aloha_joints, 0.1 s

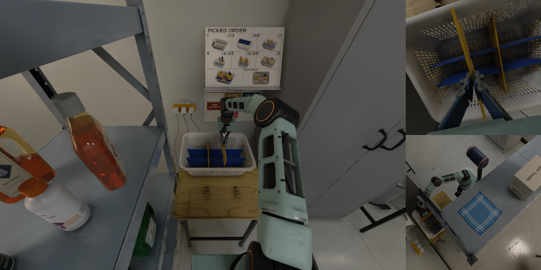R joints 16 63 34 62 -34 65 17, 673 4 901, 0 -1 -100, 0 100 -1, 4. Torso joints 390. Base. Head 0 40. Camera 5 135 1536, 76 0 -65, 0 -100 0
[0.278, 1.091, 0.595, 1.080, -0.591, 1.132, 0.304, 0.03, 0.390, 0.000, 0.000, 0.000, 0.000, 0.702]

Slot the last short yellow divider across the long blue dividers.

[0.278, 1.103, 0.590, 1.075, -0.594, 1.124, 0.301, 0.00, 0.390, 0.000, 0.000, 0.000, 0.001, 0.702]
